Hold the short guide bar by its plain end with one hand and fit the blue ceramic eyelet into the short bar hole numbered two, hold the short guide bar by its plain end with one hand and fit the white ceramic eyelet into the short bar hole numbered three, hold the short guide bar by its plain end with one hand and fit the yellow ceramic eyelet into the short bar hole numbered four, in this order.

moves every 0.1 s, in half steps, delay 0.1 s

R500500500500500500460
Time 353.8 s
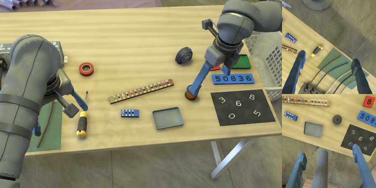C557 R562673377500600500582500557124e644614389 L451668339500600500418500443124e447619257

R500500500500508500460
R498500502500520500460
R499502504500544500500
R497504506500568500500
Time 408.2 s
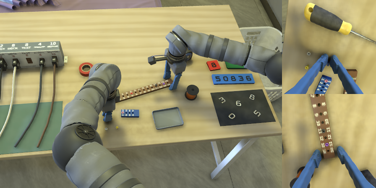C557 R541733418501600501464500593045e614657381 L477733375497600499477500597007e473629303

L500496500
L500490500
L500480500
L500472500
L500472500
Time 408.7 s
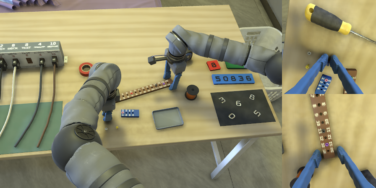C557 R541733418501600501464500593045e614657381 L477732375497600499477500597006e473628302

L498476500
hold
hold
hold
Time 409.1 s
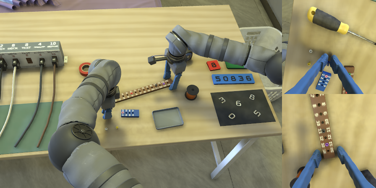C557 R541733418501600501464500593045e614657381 L477728375497600499477500597006e472626302

hold
R500494500 L500498500504508501500
R500484498500502500503 L500496502510516501500
R495464493500504502500 L500492502518530501500
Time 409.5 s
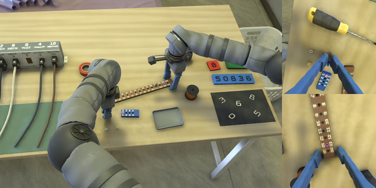C557 R541732418501600501464500593045e614657381 L477728375497600500478499598006e472625302

R486448484498508502500 L501488504527544502500
R466436462499516504500e500466512 L501486506535554505500
R447434437499522506500e489468508 L503484508540560509500
R427444411499526506500 L503484508542562512500
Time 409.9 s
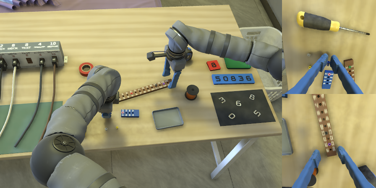C557 R538724414499600500470499595048e615654382 L477727376496599515501485599006e466624295

R412460393499526506500 L505484507543564516500
R403480382497528506500e443500480 L505486507543564520500
R398498379497528508500e436508473 L505488507542562522500
R405520386497526508500 L505488507542560526500
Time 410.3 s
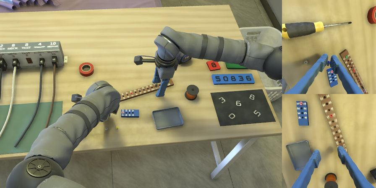C557 R524718398496600501484499599048e610651381 L477724377497592538536466587006e458624284

R415540397497524508500 L505490507542558528500
R437548422497520506500 L505492505543556532500
R456546448499514504500 L505492507543554536500
R476532471 L505496505544552540500
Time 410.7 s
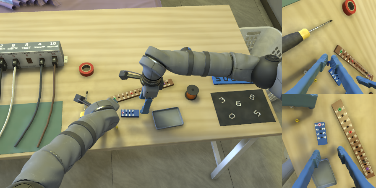C557 R511724383492600500497500600048e600655375 L478723378498581558566457561006e453628274

L505496507544550542500
L505498505545546546500
L503498506545544548500
L503502504545540550500
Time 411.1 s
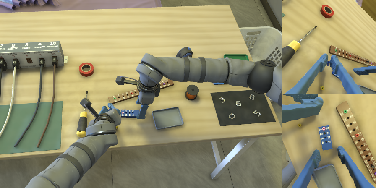C557 R509727381492600500499500600048e598658373 L479722380499565576588465531006e450639264

L501504504546538552500
L503510504543532550500
L500518502539526547500
L500526502529518536500
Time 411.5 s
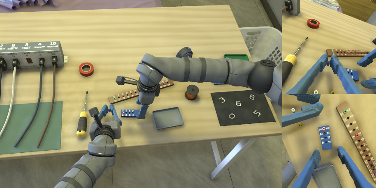C557 R509727381491600500499500600048e598658373 L479723380501546589599486506006e451653254

L500530500520512525500
L500528500
L502524500
L500518500
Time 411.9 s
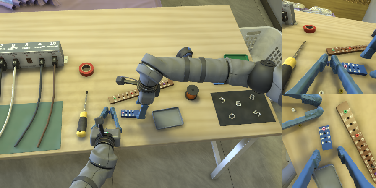C557 R509727381491600500499500600048e598658373 L479727381502537593600499499006e455665249

L500514500
L500510498502500500500
L499508496
L499504494
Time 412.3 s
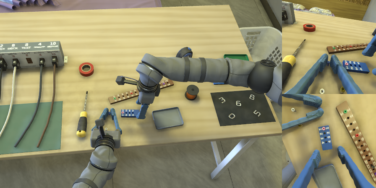C557 R509727381491600500499500600048e598658373 L479730380502536593600500498006e456668249

hold
L499504494
L499504494
hold
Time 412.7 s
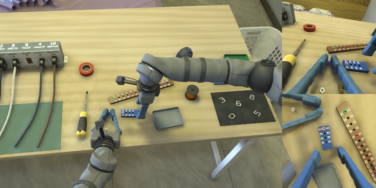C557 R509727381491600500499500600048e598658373 L479730380502535594600500498006e457669248

L499504496498500500510
hold
hold
hold
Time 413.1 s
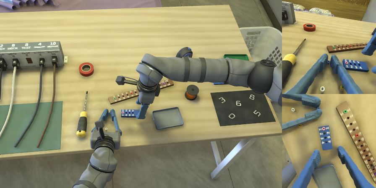C557 R509727381491600500499500600048e598658373 L479730379502536593600500498014e456669247

hold
hold
R500504498500500500493 L500494498
R500508498 L501488496500500500508
R499516496 L501480496498506500500
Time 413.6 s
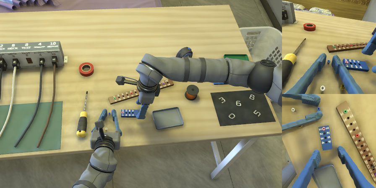C557 R509727381491600500499500600048e598658373 L479730379502536593600500498016e456669247

R499520496 L501476494494514503500
R501524496 L504476497489530506500
R501524496 L506480497483546508500
R500520498 L504486501479558511500
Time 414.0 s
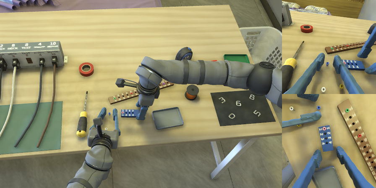C557 R509730380492600500499500600041e598660372 L480726379509539592599502489024e454664247

R500514500 L504490501477568511500
L505494503477574511500
L504496501479578509500
R500502500 L502498502481578507500
